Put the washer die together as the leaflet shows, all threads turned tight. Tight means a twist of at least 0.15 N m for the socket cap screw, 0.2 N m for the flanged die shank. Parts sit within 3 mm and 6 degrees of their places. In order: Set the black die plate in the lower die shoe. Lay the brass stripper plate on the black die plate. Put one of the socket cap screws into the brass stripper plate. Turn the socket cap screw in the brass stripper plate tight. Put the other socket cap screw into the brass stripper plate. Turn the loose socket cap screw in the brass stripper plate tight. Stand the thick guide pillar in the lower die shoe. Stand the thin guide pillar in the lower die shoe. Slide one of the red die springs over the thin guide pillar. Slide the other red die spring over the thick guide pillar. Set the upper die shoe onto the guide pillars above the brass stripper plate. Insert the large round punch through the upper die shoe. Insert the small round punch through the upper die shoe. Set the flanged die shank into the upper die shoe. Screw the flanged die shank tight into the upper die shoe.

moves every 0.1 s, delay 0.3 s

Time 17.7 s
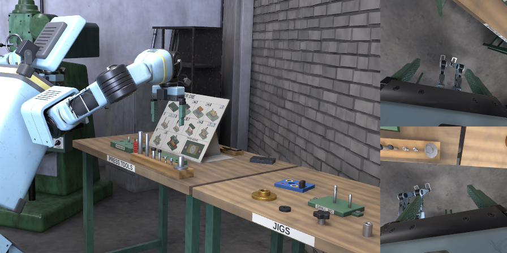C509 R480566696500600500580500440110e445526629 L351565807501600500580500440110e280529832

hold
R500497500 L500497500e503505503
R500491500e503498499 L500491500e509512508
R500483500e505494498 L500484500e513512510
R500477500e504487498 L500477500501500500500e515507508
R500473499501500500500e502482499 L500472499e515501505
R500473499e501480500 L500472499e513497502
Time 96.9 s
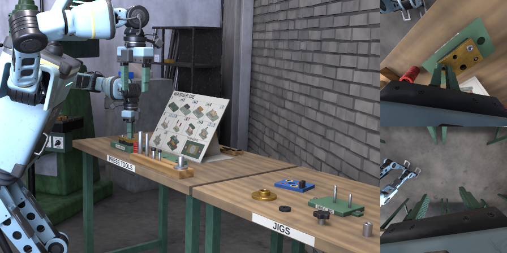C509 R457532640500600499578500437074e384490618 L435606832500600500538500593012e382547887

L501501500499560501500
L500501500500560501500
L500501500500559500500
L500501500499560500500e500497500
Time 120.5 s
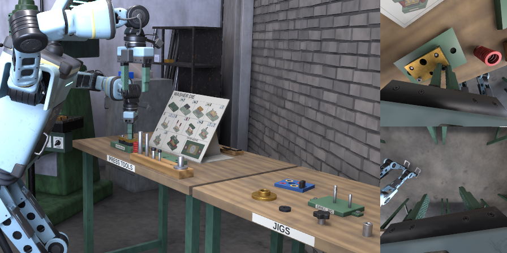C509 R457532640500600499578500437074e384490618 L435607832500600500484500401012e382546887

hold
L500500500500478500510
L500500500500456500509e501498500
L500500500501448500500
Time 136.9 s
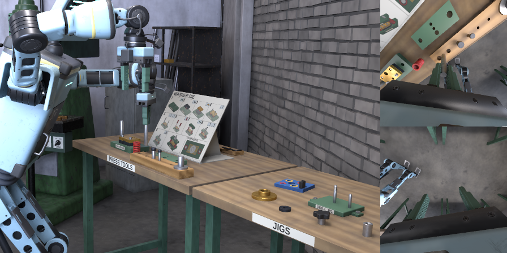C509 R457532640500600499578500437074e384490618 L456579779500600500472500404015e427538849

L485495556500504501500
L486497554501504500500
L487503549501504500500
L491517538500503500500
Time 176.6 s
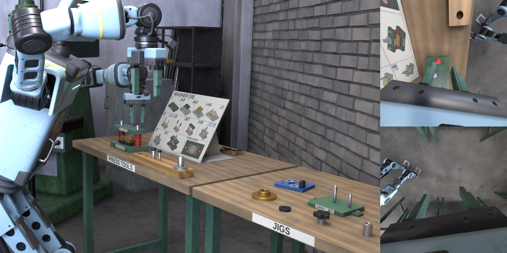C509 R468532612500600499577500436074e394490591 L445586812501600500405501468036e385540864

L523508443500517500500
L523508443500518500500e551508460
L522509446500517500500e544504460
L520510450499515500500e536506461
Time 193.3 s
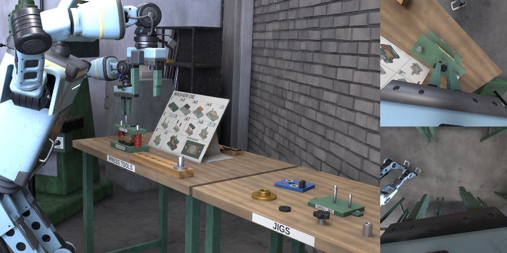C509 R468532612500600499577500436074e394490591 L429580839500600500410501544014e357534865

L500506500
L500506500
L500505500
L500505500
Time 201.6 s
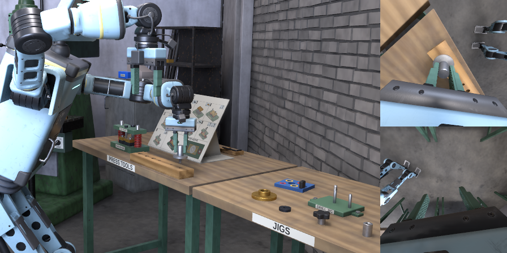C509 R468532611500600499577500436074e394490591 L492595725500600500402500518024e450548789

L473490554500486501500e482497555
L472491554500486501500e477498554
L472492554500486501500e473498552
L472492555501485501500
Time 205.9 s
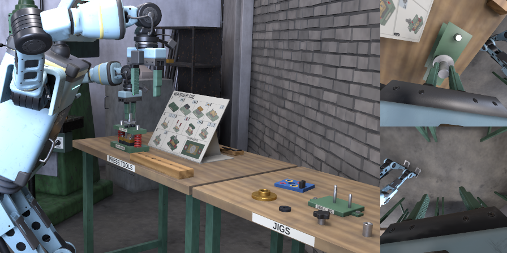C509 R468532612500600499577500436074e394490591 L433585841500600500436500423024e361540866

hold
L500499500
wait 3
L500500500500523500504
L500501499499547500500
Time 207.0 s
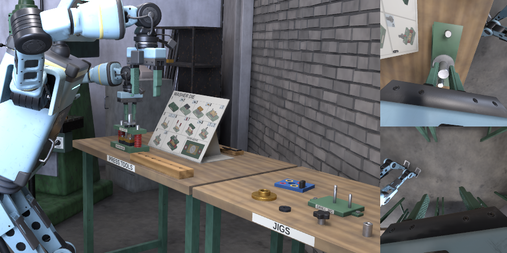C509 R468532612500600499577500436074e394490591 L433586841500600501409500458024e360540866

L500501500499560501500
L500501500499560501500
Re500500499 L499501500499557501500e501502500
L500501501500557501500
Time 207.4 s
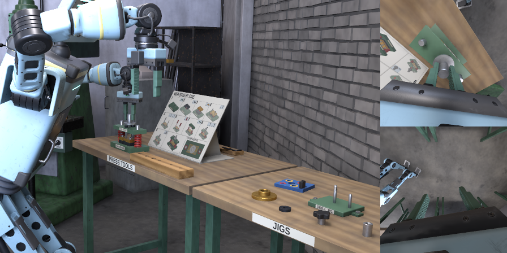C509 R468532611500600499577500436074e394490591 L433586841501600501410500544024e360540866

L500501501500557501500
L500501501500559501500
L500501501500559501500
L501501501500559501500e503501499
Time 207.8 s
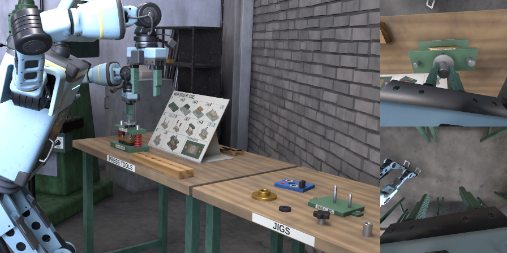C509 R468532612500600499577500436074e394490591 L433586842501600500475500597024e359540866

L501501501500560501500
L501501500500559501500
L501501500500560501500
Re500500499 L501501500500559501500e502502500
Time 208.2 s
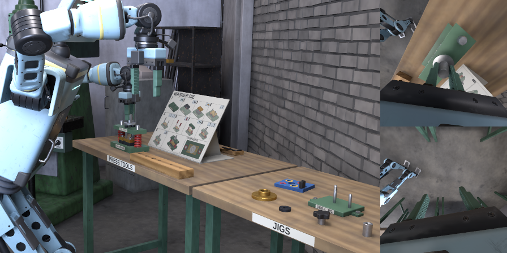C509 R468532611500600499577500436074e394490591 L433586842501600500559500581024e359540866

L501501500500559501500
L501500500500559501500
L501500499500560501500
L501500499500559501500
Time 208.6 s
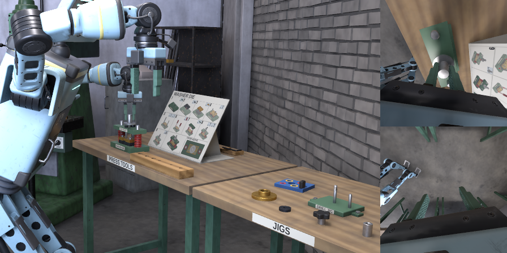C509 R468532612500600499577499436074e394491591 L433586842501600500600499505024e360540866

L501500499500559501500
L501500499500559501500e502502500
Re499497501 L500500499500560501500
L500501499500556501510e502501499
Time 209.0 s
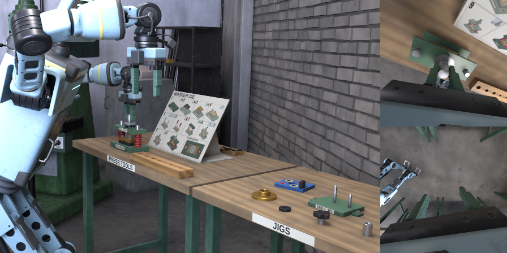C509 R468532612500600499577500436074e394491591 L433586842501600500567500425024e360540866

L500501499500519501509
L500500500500473501500
L500498501501447500500
L500500501501441500500
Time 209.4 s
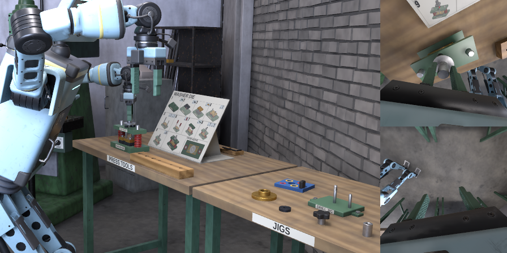C509 R468532612500600499577500436074e394490591 L433587841500600500493500400034e360540866

Re500500499 L500500500500440500500e500502500
L500500500500441500500
L500500501501441499500
L499501500501441500500
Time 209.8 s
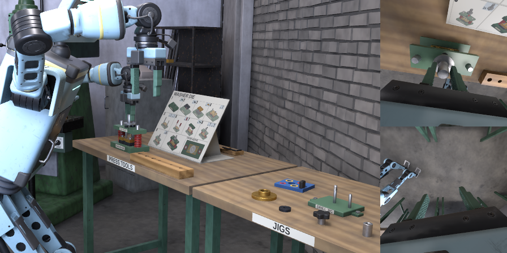C509 R468532612500600499577500436074e394490591 L433587842500600500563500423033e360539866

L499500500500441500500
Re500499500 L500500500500441499500e499503500
L500500500501440499500
L500499500501441500500
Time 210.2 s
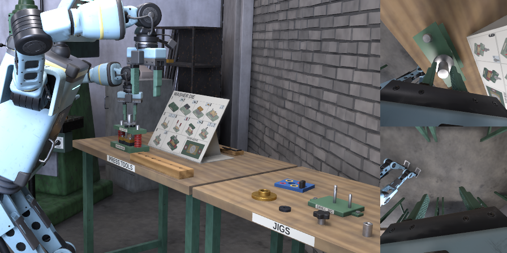C509 R468532612500600499577500436074e394490591 L433587842500600500600500500033e360540866

L499500500500442500500
L500500500500441500500
L500500500500441500500e500501499
L500500499501441500500
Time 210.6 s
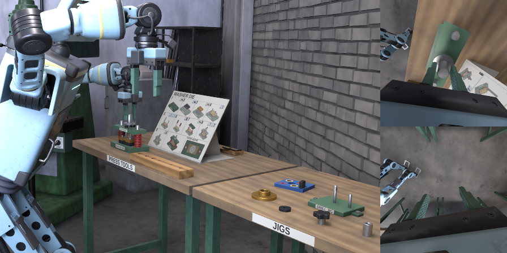C509 R468532612500600499577500436074e394490591 L433586842500600500563500578033e360540866

L500500499501441499500
L500500500501441499500
L500500500500441500500e499502499
L500500500500440500500
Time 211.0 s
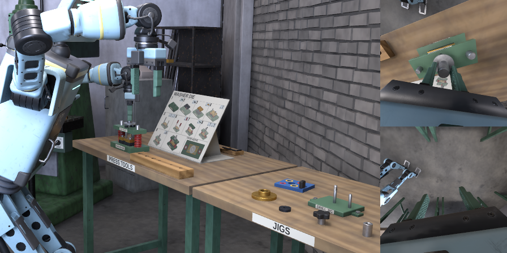C509 R468532612500600499577500436074e394490591 L433586841500600500479500598033e360540866

L500500500500441500500
L500500500500440500500
L500500500501440500500
Re500500499 L500500500501441500500e501503500
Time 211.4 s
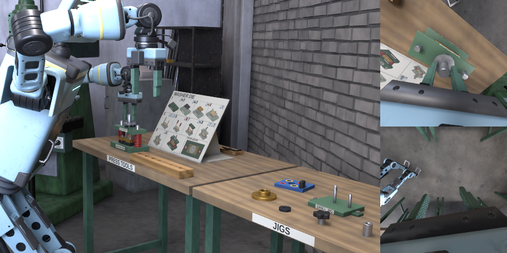C509 R468532612500600499577500436074e394491591 L433586842500600500411500546033e360540866

L500499500500441500500
L500499500500445500486
L500501500500481500500
L500500500500527500500
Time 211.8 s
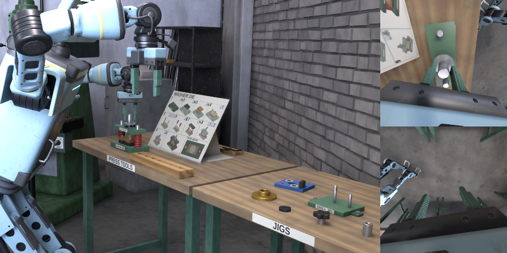C509 R468532612500600499577500436074e394491591 L433586841500600500409500459033e360540866

L500500500500553500500
L500500500500559500495
Re500500499 L500500500499559500500e501503500
Re499497501 L500500500499559501500
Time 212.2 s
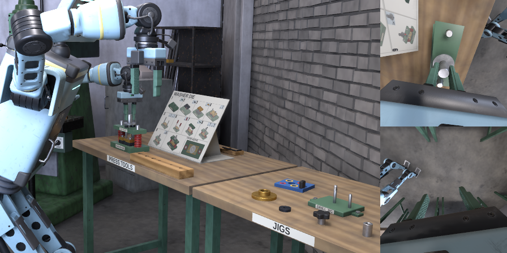C509 R468532612500600499577500436074e394491591 L433586842500600500410500456024e360540866

L500500500500560501500
L500500500500559501500
L500500500500559501500
L500500500500559501500
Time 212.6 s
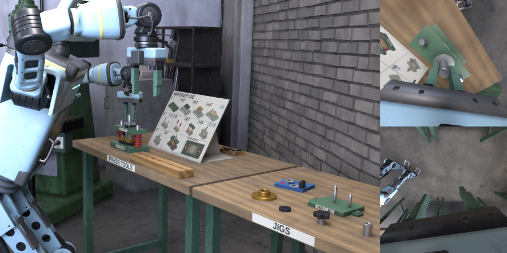C509 R468532612500600499577500436074e394490591 L433586842500600500409500541024e360540866

L500500500500560501500e501501499
L500500500500560501500
L500500500500560501500
L500500500500559501500
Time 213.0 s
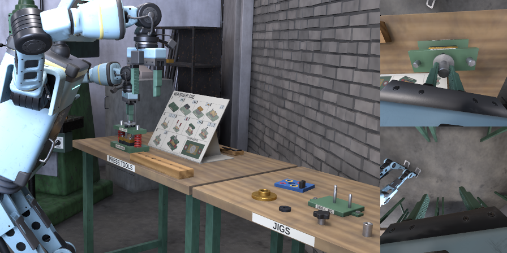C509 R468532612500600499577500436074e394490591 L433586842501600500475500597024e360540866

L500500500500559501500e501502500
L500500500500558501500
L500500500500559501500
L500500500499559501500
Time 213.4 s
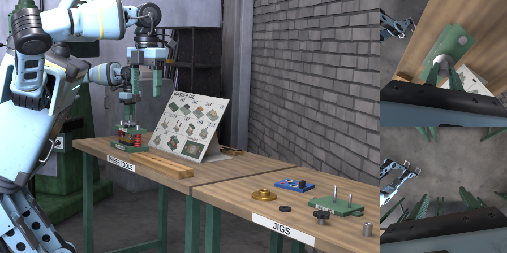C509 R468532612500600499577500436074e394490591 L433586842500600500560500580024e360540866

L500500500499560501500
L500500500500559501500
Re500500499 L500500500500559501500e501503500
L500500500500560501500
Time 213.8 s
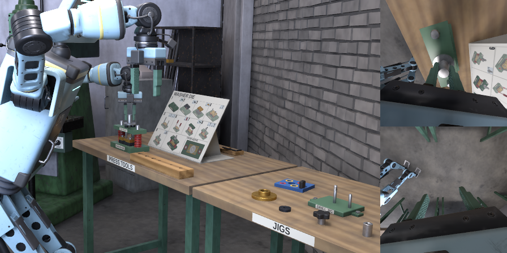C509 R468532612500600499577500436074e394491591 L433587842500600500600500504024e360540866

L500500500500559501500
L500500500500559501500
L500500500500560501500
L500500500500557501500
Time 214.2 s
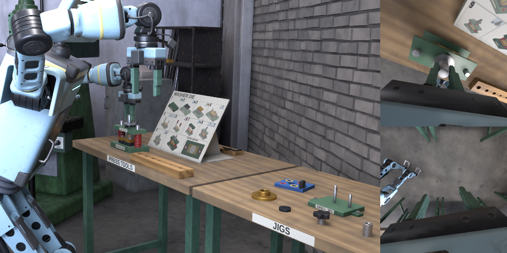C509 R468532612500600499577500436074e394491591 L433587842501600500567500425024e359540866

L500500500500540501500
L500500500500516501500
hold
hold
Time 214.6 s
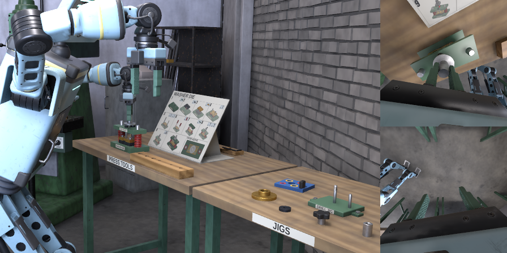C509 R468532612500600499577500436074e394491591 L433587842501600500489500401024e359540866

L500500500500476501510
L500500500500451501509
L500500500501442500500
L500500500501441500500
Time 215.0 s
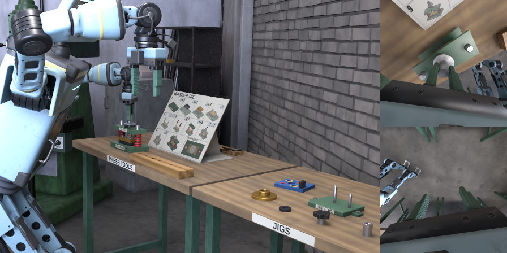C509 R468532612500600499577500436074e394491591 L433587842501600500486500401025e359539866

L500500500500441500500
L500500500500441500500e500502501
L500500500500440500500
L500500500501441500500
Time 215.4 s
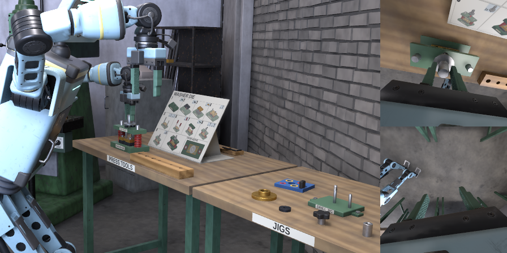C509 R468532612500600499577500436074e394491591 L433587842500600500566500425033e360539866

L500500500501440500500
L500500500500441499500
Re500500499 L500500500500441499500e499503500
L500500500501441500500
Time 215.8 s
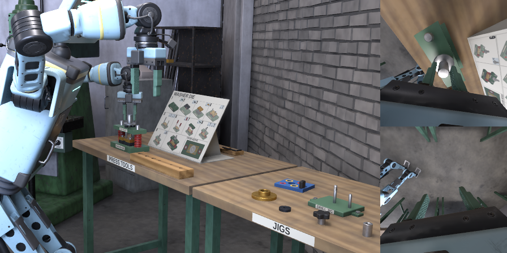C509 R468532612500600499577500436074e394491591 L433587842500600500600500505033e360539866

L500500500501441500500
L500501500500440500500
L500500500500441500500
L500500500501441500500
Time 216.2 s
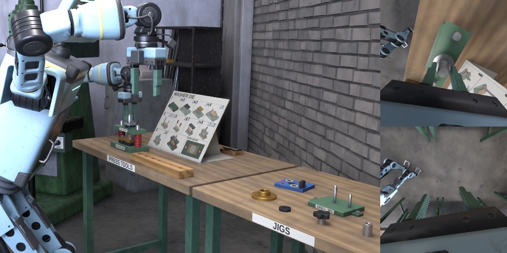C509 R468532612500600499577500436074e394491591 L433587842500600500559500580033e360539866

Re500499500 L500500500501441500500e500503500
L500500500501440499500
L500500500500441499500
L500500500500441500500
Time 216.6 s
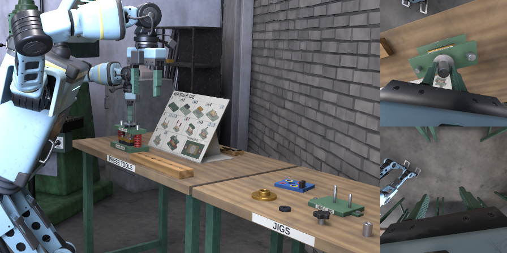C509 R468532612500600499577500436074e394491591 L433587842500600500475500597033e360538866

L500500500500440500500
L500500500501440500500
L500500500501441500500e501501501
L500500500500441500500
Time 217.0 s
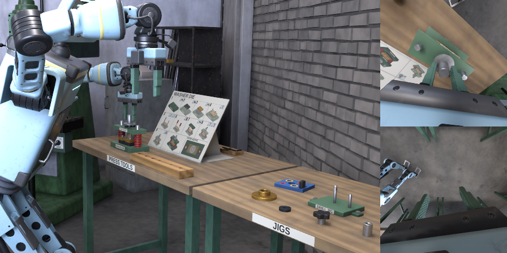C509 R468532612500600499577500436074e394491591 L433587842500600500409500541033e360539866

L500500500500441500500
L500500500500449500486
L500500500500490500500
Re500500499 L500500500500534500500e500503500
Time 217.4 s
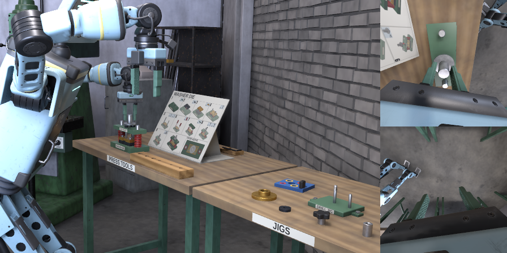C509 R468532612500600499577500436074e394491591 L433587842500600500410500456033e360539866

L500500500500555500500
L500500500500559500500
L500501500500559500500
L500501500500560501500
